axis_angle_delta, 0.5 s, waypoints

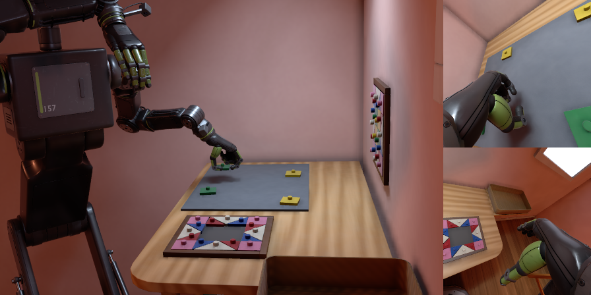R 419 75 1198, 0 0 -100, 100 0 0, 96, tips 15 -12 123, 21 106 124, 4 106 125, -13 107 122, -28 104 102. L 136 512 829, -1 -1 -100, -39 -92 1, 14, tips 17 -26 107, 17 -68 108, 7 -43 74, -10 -40 66, -21 -39 59. Base. Camera 1556 -438 1311, -81 54 -23, 56 83 -6

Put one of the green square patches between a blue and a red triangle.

right position: 0.0 0.0 0.0
left position: -14.5 8.2 -0.7; rotation: 0.00 0.01 1.00 23.3; gripper: 1.4; thumb: 0.0 0.1 0.0; index: -0.1 0.0 0.0; middle: 0.0 0.0 0.0; ring: 0.0 0.0 0.0; little: 0.0 0.0 0.0
base: 0.0 0.0 0.0
